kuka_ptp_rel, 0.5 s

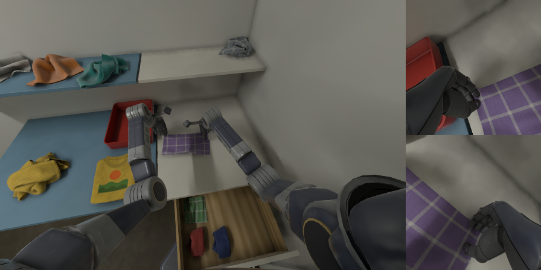R joints 6 38 -32 61 8 -67 23, 615 -111 778, -13 0 -99, 99 1 -13, 32, tips 15 23 124, 21 71 125, 4 70 125, -13 71 121, -27 74 110. L joints -22 46 33 56 -11 -71 -1, 634 93 815, -20 -20 -96, -98 1 21, 0, tips 15 -41 124, 21 -57 125, 4 -54 125, -13 -56 122, -28 -57 110. Torso joints 586. Base. Head -10 52. Camera 112 -18 1440, 60 -10 -79, -17 -98 0

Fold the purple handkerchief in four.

R: GRIP(34.8)
R: SET_index({index_x -0.5, index_y -1.3, index_z 0.7})
L: PTP_REL {A1 -1.06, A2 -2.70, A3 -0.98, A4 0.85, A5 1.17, A6 4.00, A7 -2.98}
L: GRIP(31.0)
L: SET_thumb({thumb_x 0.0, thumb_y 6.4, thumb_z -1.1})
L: SET_index({index_x 0.0, index_y -6.4, index_z -0.1})
L: SET_middle({middle_x 0.0, middle_y -8.6, middle_z -0.1})
L: SET_ring({ring_x 0.0, ring_y -7.3, ring_z -1.3})
L: SET_little({little_x 1.7, little_y -9.2, little_z -1.5})
